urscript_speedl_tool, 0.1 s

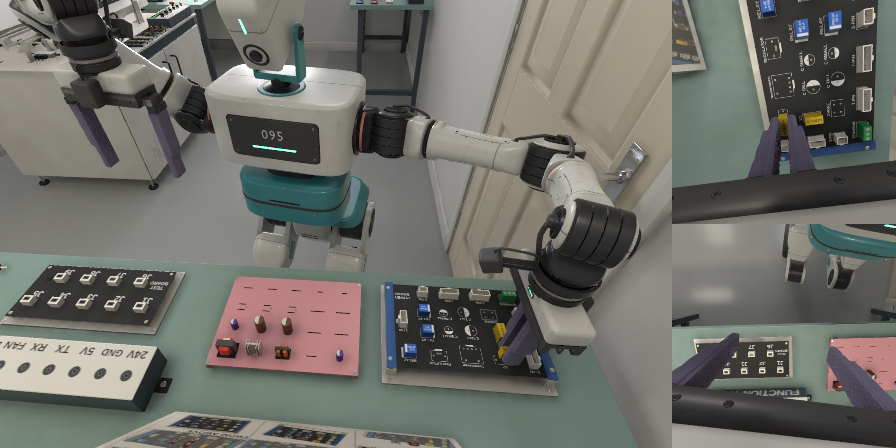R -345 342 524, 0 100 0, 97 0 -25, 128. L 264 520 260, 0 100 0, 8 0 100, 11. Base. Camera 583, -1 69 73, 100 1 0

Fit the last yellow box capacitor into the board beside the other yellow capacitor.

speedl(in_tool([0.000, 0.000, 0.000, 0.00, 0.00, 0.00]), a=5) # right
rq_move(0) # right
speedl(in_tool([-0.001, 0.000, 0.040, 0.00, 0.00, 0.00]), a=5) # left
rq_move(241) # left
set_base([0.000, 0.000, 0.00])
